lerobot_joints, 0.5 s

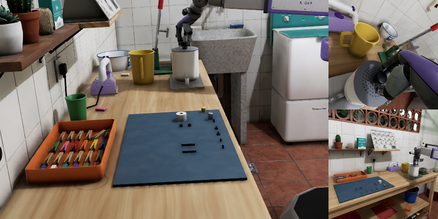R joints 49 94 147 -21 -65 37, 485 -580 193, -1 1 -100, 14 -99 -1, 31, tips 15 23 121, 24 69 123, 6 69 123, -8 28 67, -17 31 58. Torso joints 687. Base. Camera 1528 1010 513, -47 -82 -32, -86 51 -6
{"j1.pos": 49.3, "j2.pos": 94.5, "j3.pos": 146.8, "j4.pos": -21.2, "j5.pos": -64.7, "j6.pos": 36.5, "grip.pos": 34, "thumb_x.pos": 14.8, "thumb_y.pos": 22.5, "thumb_z.pos": 121.1, "index_x.pos": 24.2, "index_y.pos": 68.8, "index_z.pos": 122.6, "middle_x.pos": 5.6, "middle_y.pos": 68.7, "middle_z.pos": 123.0, "ring_x.pos": -7.9, "ring_y.pos": 28.1, "ring_z.pos": 67.0, "little_x.pos": -17.3, "little_y.pos": 30.5, "little_z.pos": 57.7, "t1.pos": 686.6, "forward.pos": 0.0, "left.pos": 0.0, "turn_left.pos": 0.0}

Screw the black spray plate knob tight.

{"j1.pos": 60.0, "j2.pos": 94.4, "j3.pos": 173.8, "j4.pos": 26.8, "j5.pos": -68.8, "j6.pos": -49.2, "grip.pos": 31, "thumb_x.pos": 14.8, "thumb_y.pos": 26.2, "thumb_z.pos": 121.9, "index_x.pos": 24.2, "index_y.pos": 69.4, "index_z.pos": 122.6, "middle_x.pos": 6.8, "middle_y.pos": 67.0, "middle_z.pos": 123.0, "ring_x.pos": -8.4, "ring_y.pos": 31.4, "ring_z.pos": 77.9, "little_x.pos": -18.2, "little_y.pos": 32.0, "little_z.pos": 70.3, "t1.pos": 686.6, "forward.pos": -0.2, "left.pos": -0.1, "turn_left.pos": 0.0}
